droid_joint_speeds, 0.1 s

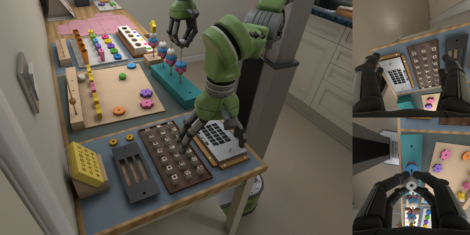R joints -46 -58 88 87 105 165 141, 262 -11 216, -1 0 -100, 99 16 -1, 5, tips 19 -10 145, 18 11 145, -18 11 146, -18 -11 145. L joints 40 -33 76 66 126 141 -105, 347 424 148, 0 0 -100, 98 -18 0, 126, tips 18 74 147, 18 -74 147, -18 -74 147, -18 74 147. Torso joints 847. Base. Camera 581 799 576, -27 -72 -64, -94 34 2

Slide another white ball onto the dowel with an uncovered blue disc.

[0.00, 0.08, 0.03, -0.20, -0.02, 0.02, -0.02, 1.00, 0.000, 0.000, 0.000, 0.000, 0.000, 0.000, 0.000, 0.000, 0.000, 0.000, 0.000, 0.000, 0.00, 0.00, 0.00, 0.00, 0.00, 0.00, 0.00, 0.00, 0.000, 0.000, 0.000, 0.000, 0.000, 0.000, 0.000, 0.000, 0.000, 0.000, 0.000, 0.000, 0.000, 0.000, 0.000, 0.00]
